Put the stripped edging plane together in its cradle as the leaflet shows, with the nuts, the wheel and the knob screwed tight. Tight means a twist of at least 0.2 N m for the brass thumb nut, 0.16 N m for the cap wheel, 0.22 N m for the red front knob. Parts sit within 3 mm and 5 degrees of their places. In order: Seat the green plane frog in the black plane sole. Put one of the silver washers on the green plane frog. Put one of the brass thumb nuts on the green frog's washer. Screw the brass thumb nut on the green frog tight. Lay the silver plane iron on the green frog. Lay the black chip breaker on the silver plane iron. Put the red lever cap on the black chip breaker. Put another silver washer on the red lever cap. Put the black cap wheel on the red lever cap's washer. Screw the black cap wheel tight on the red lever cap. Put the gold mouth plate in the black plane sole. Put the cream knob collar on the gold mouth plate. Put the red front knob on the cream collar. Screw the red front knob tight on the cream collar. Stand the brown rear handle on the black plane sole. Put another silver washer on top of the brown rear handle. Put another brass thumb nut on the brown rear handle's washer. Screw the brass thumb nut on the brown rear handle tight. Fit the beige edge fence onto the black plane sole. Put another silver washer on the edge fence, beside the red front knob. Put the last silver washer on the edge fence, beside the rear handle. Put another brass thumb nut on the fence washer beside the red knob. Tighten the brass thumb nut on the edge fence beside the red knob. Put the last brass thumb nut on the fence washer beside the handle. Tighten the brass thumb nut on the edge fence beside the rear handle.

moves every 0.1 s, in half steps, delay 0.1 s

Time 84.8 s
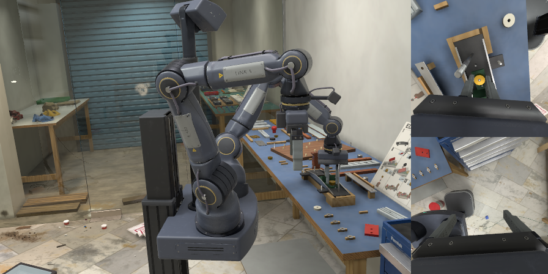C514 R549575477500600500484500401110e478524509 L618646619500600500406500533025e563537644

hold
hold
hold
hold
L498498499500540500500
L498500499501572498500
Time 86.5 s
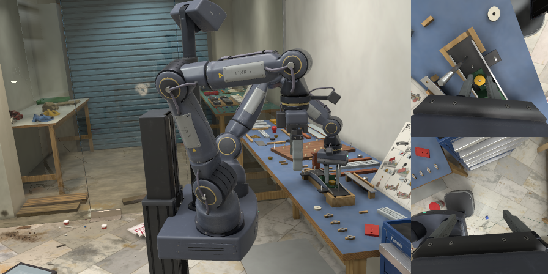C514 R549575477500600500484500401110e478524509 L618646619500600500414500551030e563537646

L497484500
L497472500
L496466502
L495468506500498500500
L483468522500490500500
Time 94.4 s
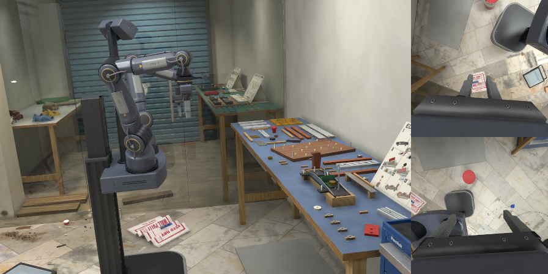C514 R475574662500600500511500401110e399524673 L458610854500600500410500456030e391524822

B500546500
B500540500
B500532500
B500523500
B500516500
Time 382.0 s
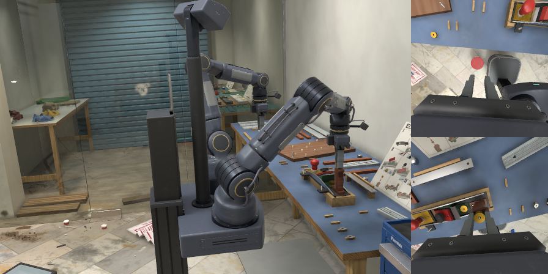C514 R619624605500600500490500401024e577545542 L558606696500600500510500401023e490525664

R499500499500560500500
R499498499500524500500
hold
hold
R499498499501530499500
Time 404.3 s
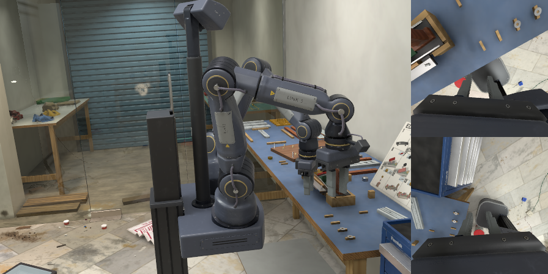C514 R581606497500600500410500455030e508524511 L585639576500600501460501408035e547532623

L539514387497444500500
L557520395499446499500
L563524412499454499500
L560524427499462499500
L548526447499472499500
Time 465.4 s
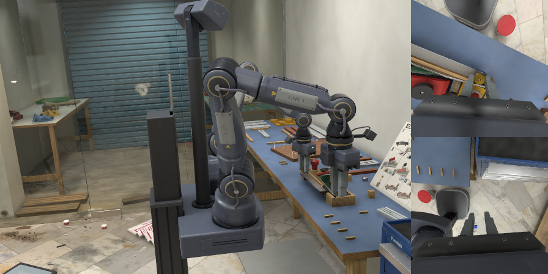C514 R582606497500600500527500404023e508525511 L600646662500600500462500593024e541538678

hold
hold
L497498500500498500514
L497498500500498500507
hold
L497498500500500500500
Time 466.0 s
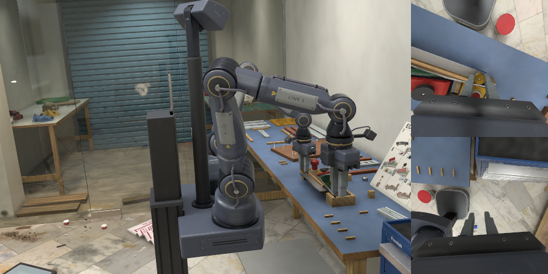C514 R582606497500600500527500404023e508525511 L600646662500600500462500593034e541538678

L497498500500494500500
L499500501500460500500
L500500500500424500500
L500498500499404499500
L499498499499400499500
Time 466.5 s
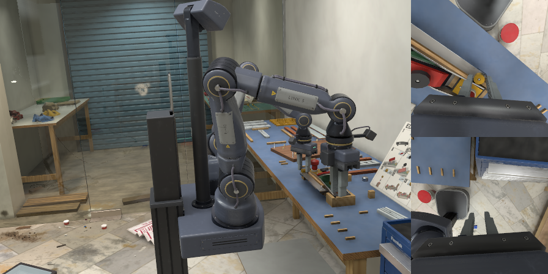C514 R582606497500600500527500404023e508525511 L600647662500600500427500568031e541537675

L497498500500400500500
L497498500500408500492
L497498500500440500500
L497500500500484500500
L499500499500528500492
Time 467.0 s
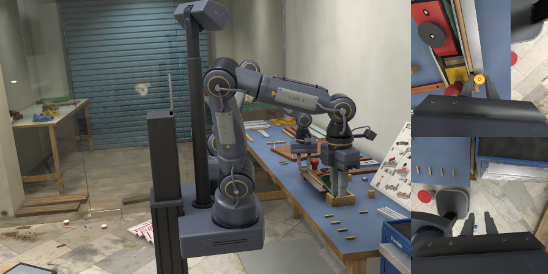C514 R582606497500600500527500404023e508525511 L600646662500600500401500514026e542536672

L500500500500552500500
L499500501500542500500
L499500501501520499500
hold
hold
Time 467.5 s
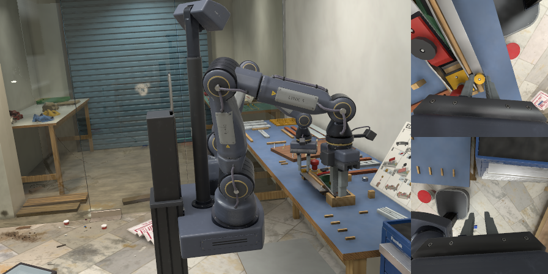C514 R582606497500600500527500404023e508525511 L600646662500600501408500539024e541536673

L499500499500500500515
L499500499500500500507
hold
hold
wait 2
L499498501500494500500
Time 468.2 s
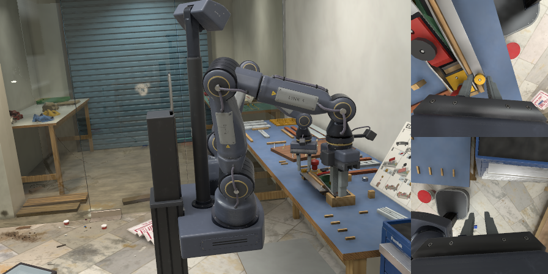C514 R582606497500600500527500404023e508525511 L600647662500600501408500539031e542536673

L499498501500466500500
L497498500499434499500
L497498500499416499500
L497498500500414500500
L500498500500414500500
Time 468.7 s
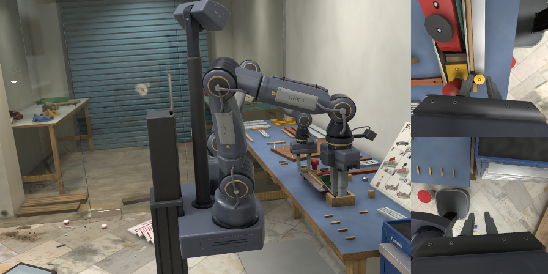C514 R582606497500600500527500404023e508525511 L600646662500600500401500487031e542535670

L499500499500418500492
L497500500500450500500
L497500500500486500500
L499498501500518500500
L499498501500536500500
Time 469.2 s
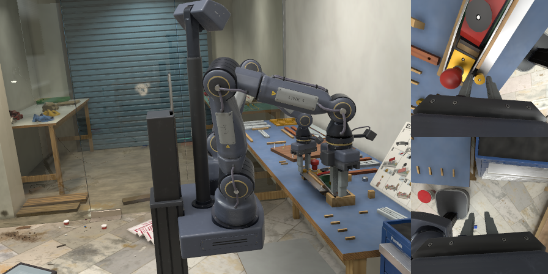C514 R582606497500600500527500404023e508525511 L600647662500600500411500455026e543535668

L499498501500544500492
L499498501500544500500
L500498500500546500492
L500498500501546499500
L500498500501548499500
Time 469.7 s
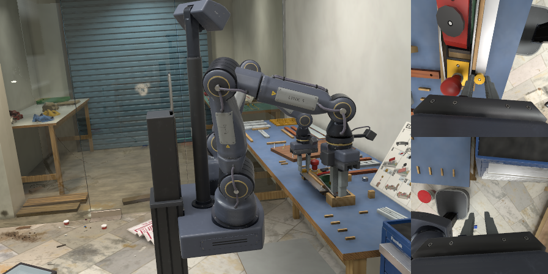C514 R582606497500600500527500404023e508525511 L600647662500600501400500492024e542536671

L497498500500486500500
hold
hold
hold
hold
L499500499499538499500
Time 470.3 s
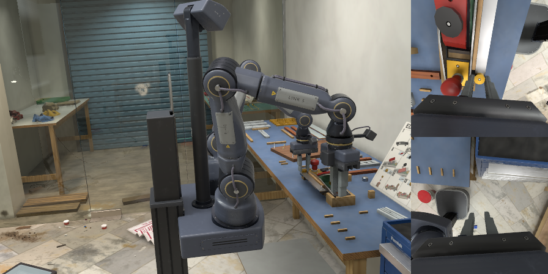C514 R582606497500600500527500404023e508525511 L600646662500600501401500487023e542535670

L499500499499570499500
L499500501499562499500
hold
L499500499500506500500
hold
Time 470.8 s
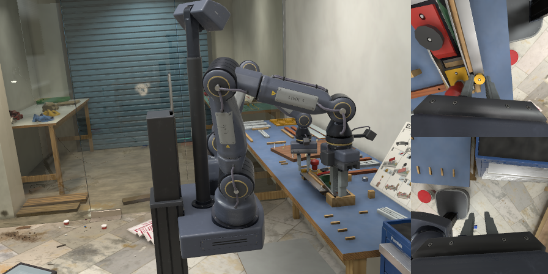C514 R582606497500600500527500404023e508525511 L600647662500600500402500520025e542536673

L499500499500500500514
L499500499500500500505
hold
hold
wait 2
L499496501
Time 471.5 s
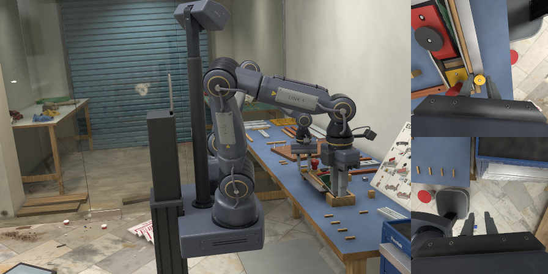C514 R582606497500600500527500404023e508525511 L600647662500600500402500521030e542536673

L496484502
L492472506500498500500
L473470521500490500500
L455476541500480500511
L452480565500468500500
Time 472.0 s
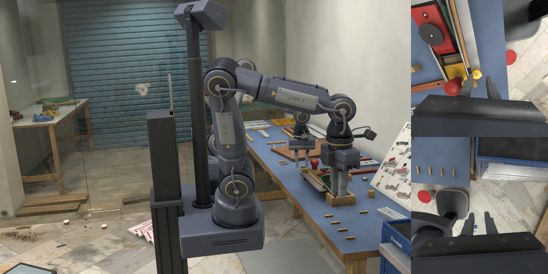C514 R582606497500600500527500404023e508525511 L594641668500600500401500511030e535533673

L462482584500458500500
L494488605500452500500
L529494615500450500500
L557502613500450503500
L572506605501454501500
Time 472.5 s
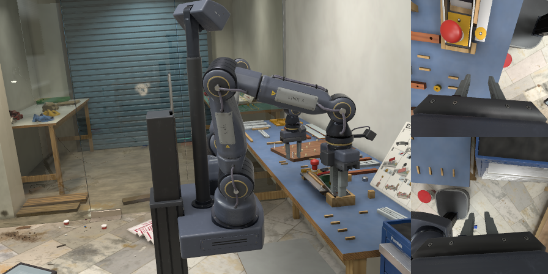C514 R582606497500600500527500404023e508525511 L599639695499600500405499469041e535536678

L586514593501462499500
L592518580501468499500
L594522566501474499500
L591522555501480499500
L570526539501484499500
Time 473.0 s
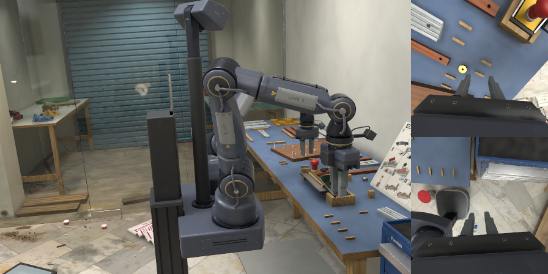C514 R582606497500600500527500404023e508525511 L620644712499600500415499448041e555553684

L548530527501490499500
L525530514501494499500
L509524505
L500512500
L499504499
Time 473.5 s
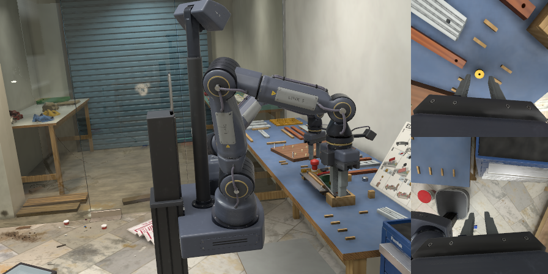C514 R582606497500600500527500404023e508525511 L627651716500600500418500443041e561562685

hold
hold
hold
L499508499
L497518500
L497528500
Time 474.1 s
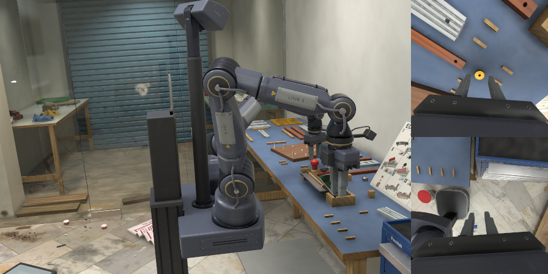C514 R582606497500600500527500404023e508525511 L627653716500600500418500443041e562563685

L497528500
L497522500
L497514500
hold
L499502499
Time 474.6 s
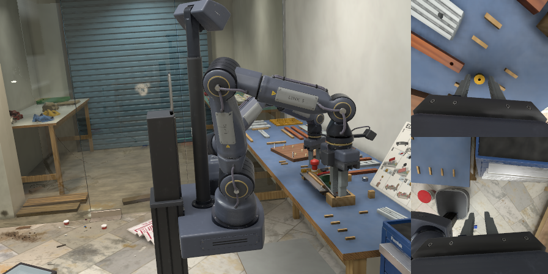C514 R582606497500600500527500404023e508525511 L627658716500600500418500443041e563565686

hold
L500498500499500499460
hold
L497498500
hold
hold
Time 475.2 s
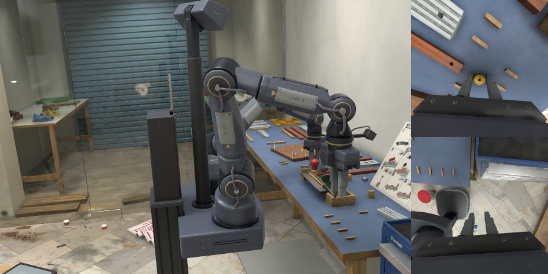C514 R582606497500600500527500404023e508525511 L627658716500600500418500443025e562565687

hold
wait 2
L499482499
L494462495500498500500
L479442476500496500500
L458434454500492500500
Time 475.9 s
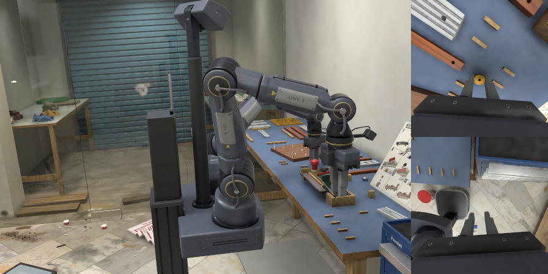C514 R582606497500600500527500404023e508525511 L625652714500600500419500442024e560560685

L440426432501488501500
L429422420500486503500
L426424412499484501500
L426426409499484501500
L433438402499482501500
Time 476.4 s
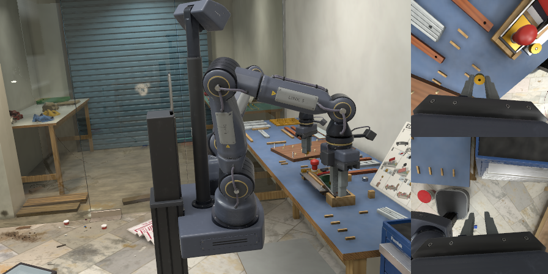C514 R582606497500600500527500404023e508525511 L609633695500600500426500432024e542538676

L440450390499480501500
L453470379499478501500
L461484370499476501500
L469496367499474501500
L473498368500474500500
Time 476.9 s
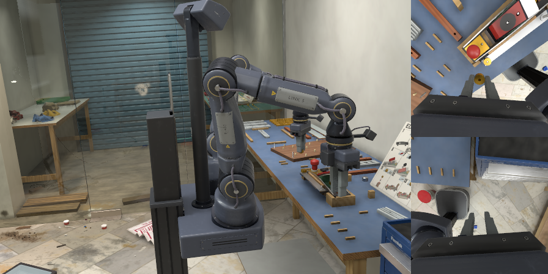C514 R582606497500600500527500404023e508525511 L598626664500600500441500419024e530528667

L477500367500474500500
L483504369499474501500
L499512370499474501500
L519522372500474500500
L539530385499476499500
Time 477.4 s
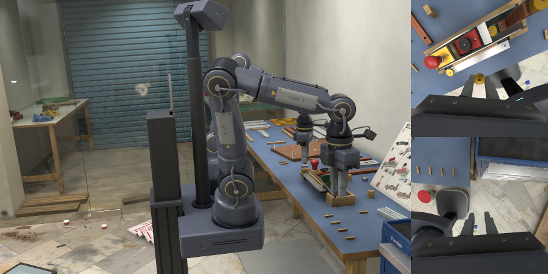C514 R582606496500600500527500404023e508525511 L596629631499600501461501408024e536528656

L550534397499478499500
L547534418499482499500
L536534439499486499500
L520530466
L508524488
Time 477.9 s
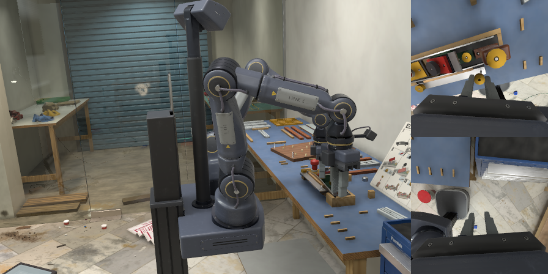C514 R582606496500600500527500404023e508525511 L606638611499600500475500403024e551534643

L500512500
L497504503
hold
hold
L499498501
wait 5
L497498503
hold
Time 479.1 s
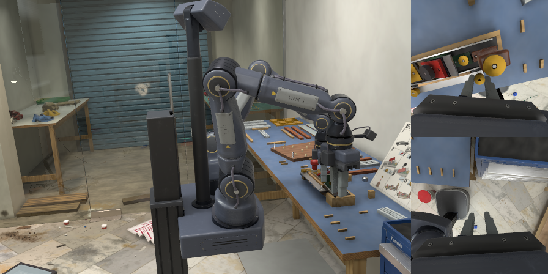C514 R582606496500600500527500404023e508525511 L607639611500600500475500403024e552534643

hold
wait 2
L496502502
L494506503
L493508505
L493508505
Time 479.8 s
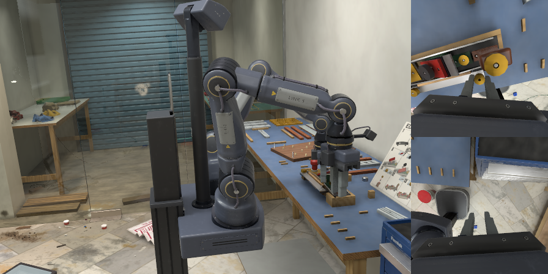C514 R582606496500600500527500404023e508525511 L606641612500600500475500403024e552534643

L492508503
L492508503
L494506503
L496506502
L497508500
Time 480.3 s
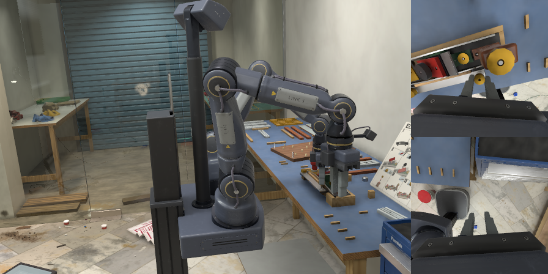C514 R582606496500600500527500404023e508525511 L605643612500600500475500403024e553535643

L499508501
L499508501
L499508501
L497508503
L497506503
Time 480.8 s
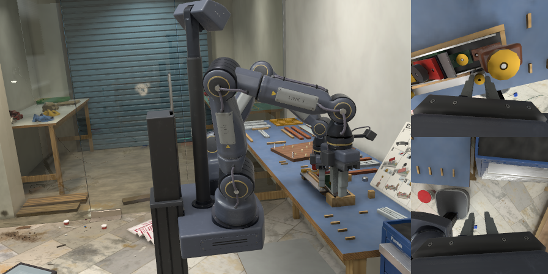C514 R582606496500600500527500404023e508525511 L605645612500600500475500403024e554535643

L497504503
L497504503
hold
hold
L499502501500500500506
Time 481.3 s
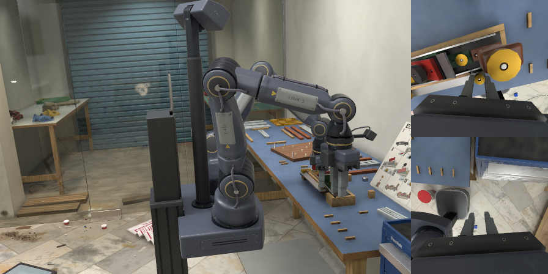C514 R582606496500600500527500404023e508525511 L605645612500600500474500403024e554536643

L499500501500508500500
L499500501500538500500
L499500501501572499500
L499500501501590499500
L499500501500596500500
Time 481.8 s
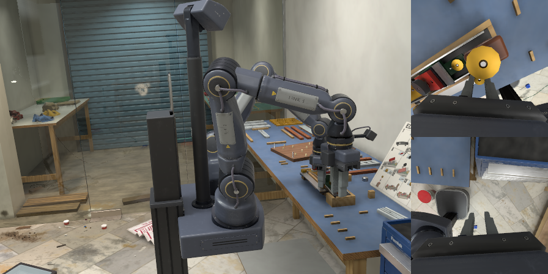C514 R582606496500600500527500404023e508525511 L605645612500600500437500423024e555537646

L499500501500592500500
L499500501500588500514
L499500501500556500507
L497500500500514500500
L497498500500456500500
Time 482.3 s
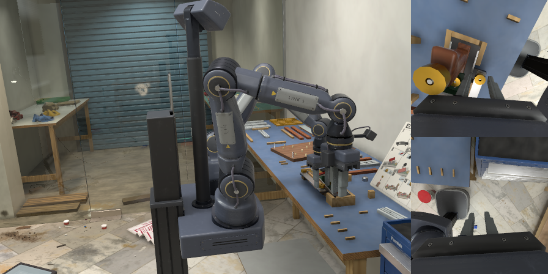C514 R582606496500600500527500404023e508525511 L605646612500600500406500465038e557539651

L497498500500410500500
L499498501499386499500
L499498501499384499500
L499498501500384500500
L497498500500384500500
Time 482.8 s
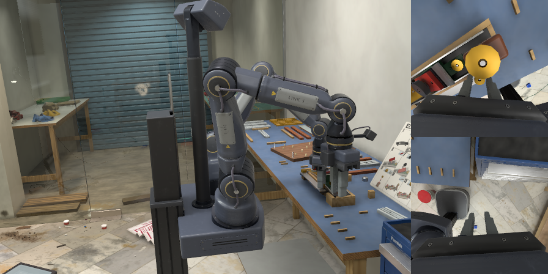C514 R582606496500600500527500404023e508525511 L605646612500600500468500405031e554536643

L497500500500384500500
L497500500500390500491
L499498501500432500500
L499498501500484500500
L499498501500544500500
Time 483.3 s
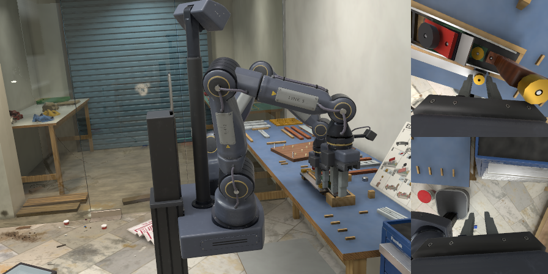C514 R582606496500600500527500404023e508525511 L605646612500600500537500407025e552534636

L499500501500590500500
L499500501500612500495
L499500501500616500500
L499500501500618500500
L499500501500616500500
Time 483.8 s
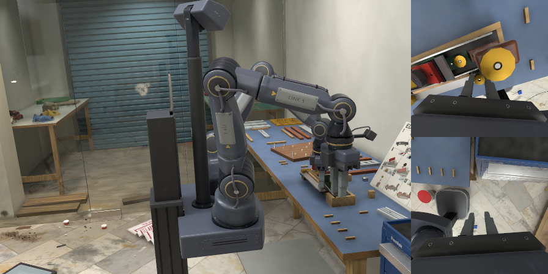C514 R582606496500600500527500404023e508525511 L605646612500600500448500414024e555536645

L499500501500614500500
L499500501500608500514
L499498501499570499506
L499498501499520499500
L499498501500456500500
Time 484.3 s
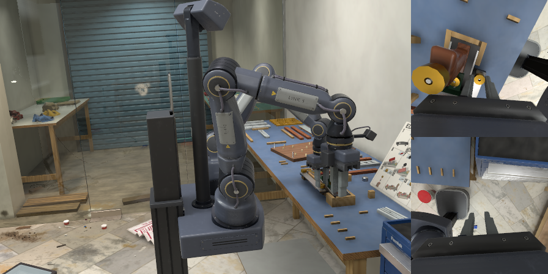C514 R582606496500600500527500404023e508525511 L605646612500600500405500468029e557539651

L497500500500410500500
L497500500500386500500
L497498500500384500500
L499498501500384500500
L499498501499384499500
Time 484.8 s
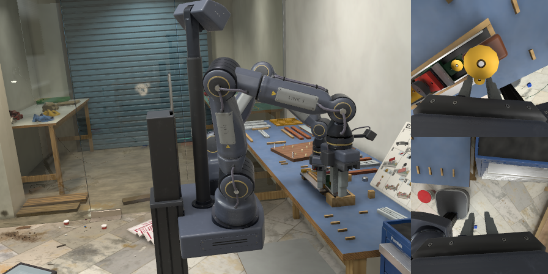C514 R582606496500600500527500404023e508525511 L605646612500600500467500406030e554536643

L499500501499382499500
L497498500500390500491
L497498500500432500500
L499498501500482500500
L499500501500544500500
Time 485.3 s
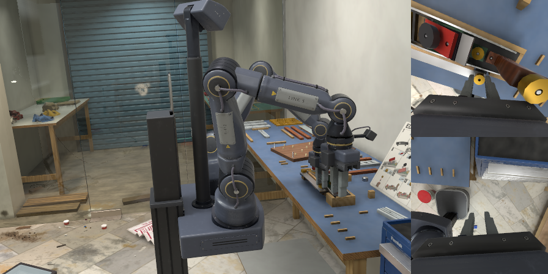C514 R582606496500600500527500404023e508525511 L605646612500600500537500407024e552534636

L499500501500590500495
L499500501500614500500
L497500500500618500500
L499500501500616500500
L499500501500618500500
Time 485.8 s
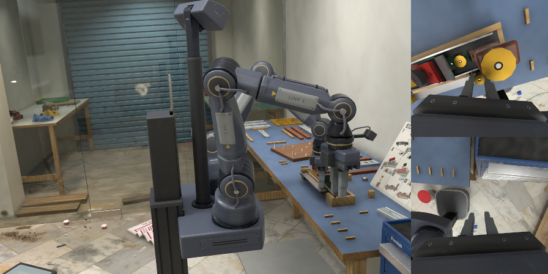C514 R582606496500600500527500404023e508525511 L605646612500600500440500420024e555536645

L499500501500618500500
L499500501500610500500
L499500501500570500500
hold
L499500501500504500500
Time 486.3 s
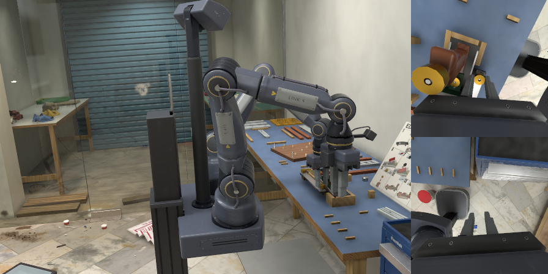C514 R582606496500600500527500404023e508525511 L605646612500600500405500470024e557539651

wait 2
L499500501500498500514
L499500501500488500507
L499500501500450500500
L499500501500410500500
L499500501500388500500
